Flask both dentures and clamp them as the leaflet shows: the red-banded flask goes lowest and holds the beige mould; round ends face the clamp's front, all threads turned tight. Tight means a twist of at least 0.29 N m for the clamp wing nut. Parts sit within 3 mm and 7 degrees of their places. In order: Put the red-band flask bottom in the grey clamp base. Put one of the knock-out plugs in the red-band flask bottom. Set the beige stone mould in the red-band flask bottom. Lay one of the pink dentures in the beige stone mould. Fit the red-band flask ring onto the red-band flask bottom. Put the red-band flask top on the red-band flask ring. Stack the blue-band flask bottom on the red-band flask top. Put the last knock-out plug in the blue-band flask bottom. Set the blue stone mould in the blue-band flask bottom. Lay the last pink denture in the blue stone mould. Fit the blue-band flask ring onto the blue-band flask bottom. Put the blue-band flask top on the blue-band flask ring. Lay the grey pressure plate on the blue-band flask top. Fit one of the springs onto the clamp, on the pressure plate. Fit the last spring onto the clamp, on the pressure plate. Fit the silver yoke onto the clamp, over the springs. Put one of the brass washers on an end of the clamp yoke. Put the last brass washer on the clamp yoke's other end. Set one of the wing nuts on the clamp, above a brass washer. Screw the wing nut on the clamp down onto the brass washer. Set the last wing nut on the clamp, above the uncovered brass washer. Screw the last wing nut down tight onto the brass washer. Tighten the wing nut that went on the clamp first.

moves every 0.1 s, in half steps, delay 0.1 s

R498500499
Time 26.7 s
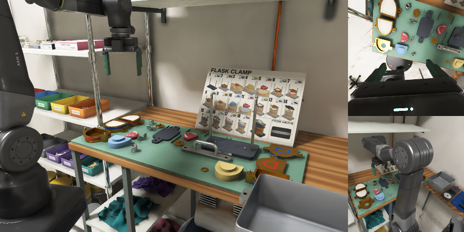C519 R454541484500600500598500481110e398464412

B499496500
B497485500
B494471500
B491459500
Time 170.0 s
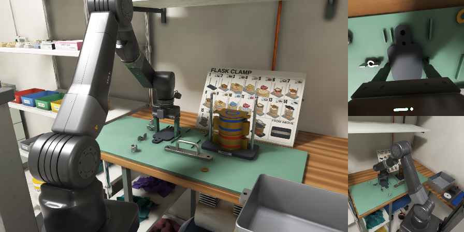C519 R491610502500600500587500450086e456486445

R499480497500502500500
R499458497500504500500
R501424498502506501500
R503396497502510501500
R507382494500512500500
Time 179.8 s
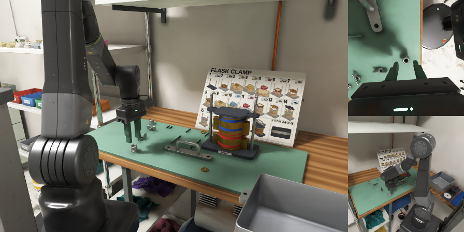C519 R462598465500600500449500414040e440468411

R498526499
R500536500
R501540498
R501532498
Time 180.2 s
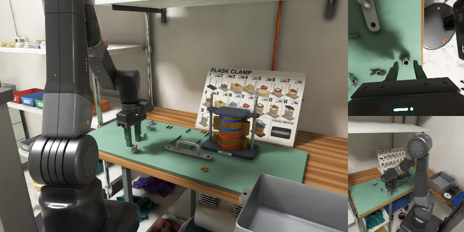C519 R462603466500600500449500414040e441469416

R501522498
R499510497
hold
R500500500
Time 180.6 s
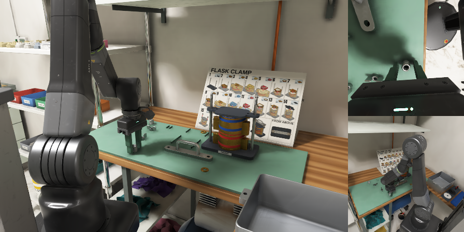C519 R462609465500600500449500414040e441471421

R500500500500500500460
hold
hold
hold
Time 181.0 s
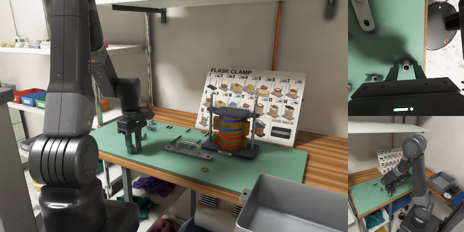C519 R462609466500600500449500414028e441471422

hold
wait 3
R501480498
R505462498
R526454495
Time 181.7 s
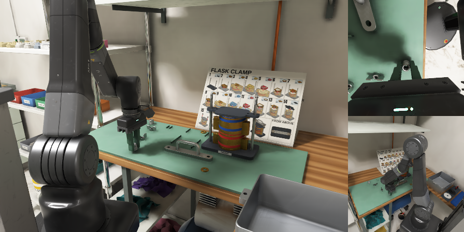C519 R462606466500600500449500414022e441471420

R552452495
R576444494
R593438490
R601436490
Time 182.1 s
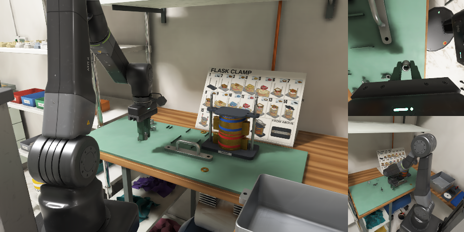C519 R475595465499600500449500414022e444468411

R603438491
R603440491
R605440491
R605442491
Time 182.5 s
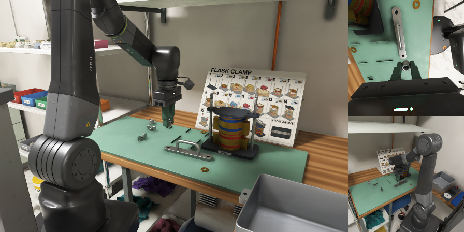C519 R497581463499600500449500414022e449467406

R605446491
R608446490
R608448490
R608450490
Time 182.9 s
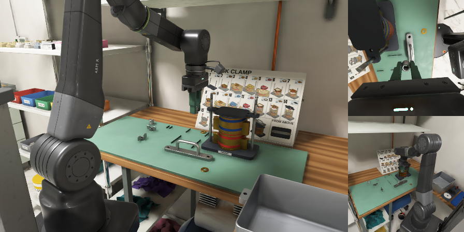C519 R521569461500600500449500414022e457468407

R610454491
R610456491
R610456491
R608458490
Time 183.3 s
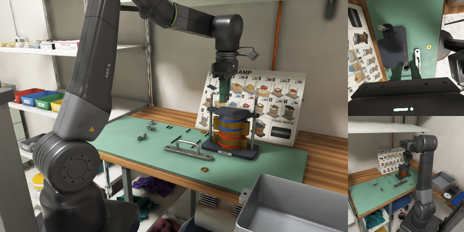C519 R545559460499600500449500414022e469473412

R603464491
R584474491
R559484494501498498500
R529500497
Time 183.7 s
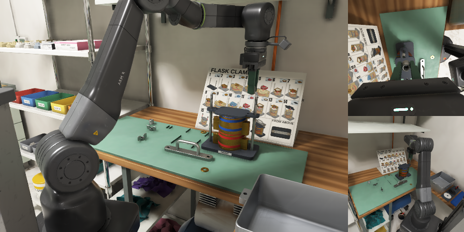C519 R566553458500600500449500414022e483480417

R508516497
R499514497
hold
hold
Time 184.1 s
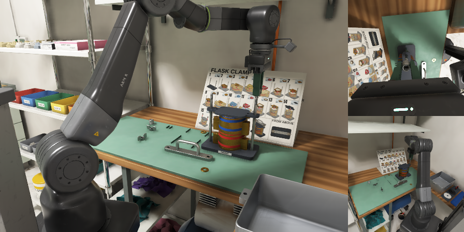C519 R569555458500600500450500413022e486482418

hold
hold
R496498498
R494498498
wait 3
R496500498
R496504498
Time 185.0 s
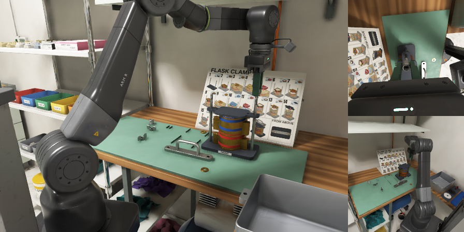C519 R568555458500600500450500413022e486482418

R498508499
R499510497
R497510497
R496510498
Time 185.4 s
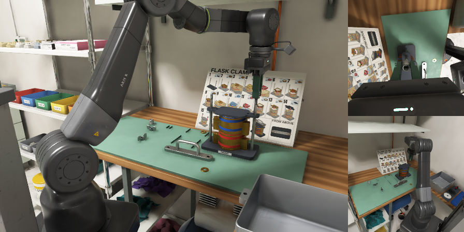C519 R569557458500600500450500413022e486482418

R496508498
hold
hold
R498500499
R498512499
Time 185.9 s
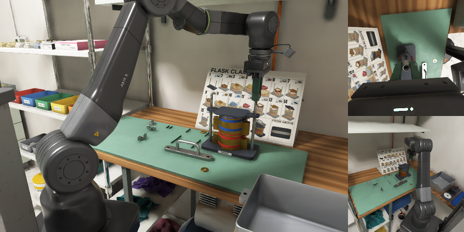C519 R568559458500600500450500413022e486482418

R498526499
R497536497
R496538498
R496532498
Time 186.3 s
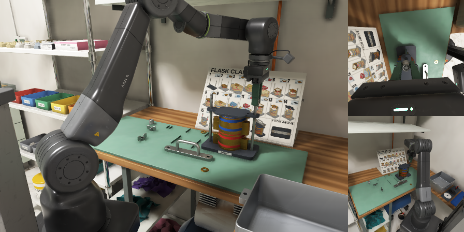C519 R569564458500600500450500413022e487483419

R498526499
R499520497
R499512497
hold
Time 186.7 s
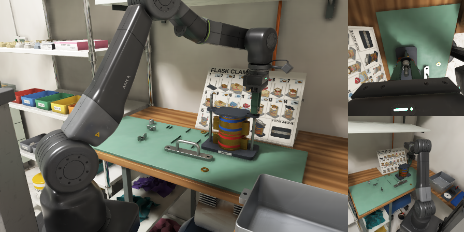C519 R569571458500600500450500413022e488484419

R496502498
hold
hold
R498498499
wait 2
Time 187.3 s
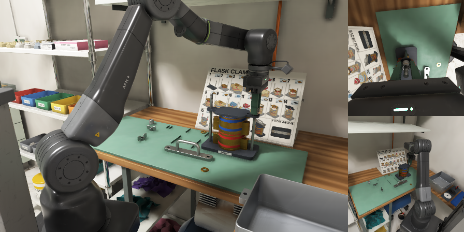C519 R569571458500600500450500413022e489484419

hold
R496498498500500500511
hold
hold
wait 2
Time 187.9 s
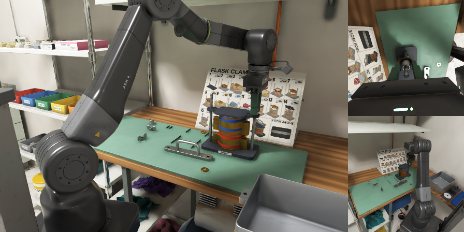C519 R568571458500600500450500413033e489484420

R498486499
R496466498
R486448507
R473438519500500500507
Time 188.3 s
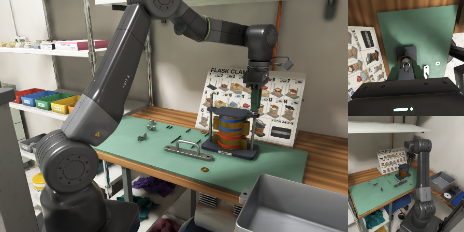C519 R568566458500600500450500413033e488484419

R450444538
R427460557
R414474568
R407482574
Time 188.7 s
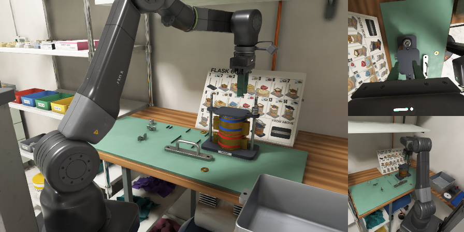C519 R556556468500600500450500413040e480480419

R404490575
R404498575
R405506573
R405514573
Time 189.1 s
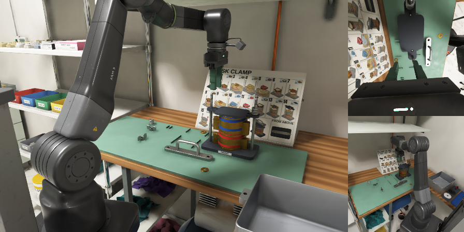C519 R536555485500600500450500413040e470477423

R407522574
R408528572
R410534571
R411540569
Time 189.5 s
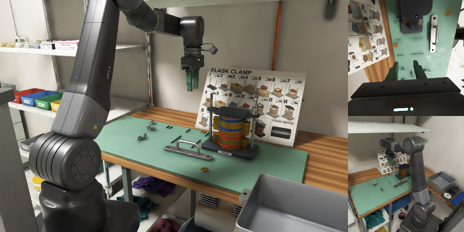C519 R515561501500600499450500413040e462477429

R412546568
R414552566
R417556565
R418560563
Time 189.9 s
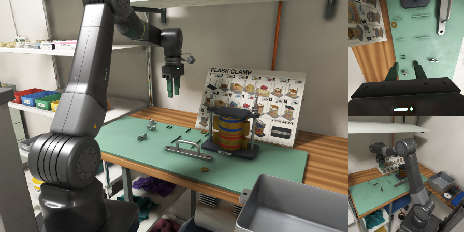C519 R496572516500600499450500413040e456481438

R420564562
R422568559
R428566555
R436562550
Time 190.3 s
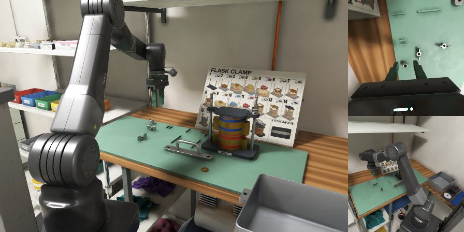C519 R479586530500600499450500413040e450488449

R456556534
R479544515
R494526504
hold
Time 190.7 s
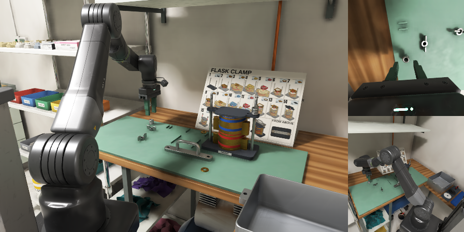C519 R471598536500600500450500413040e446495458

hold
hold
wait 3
R503498497
hold
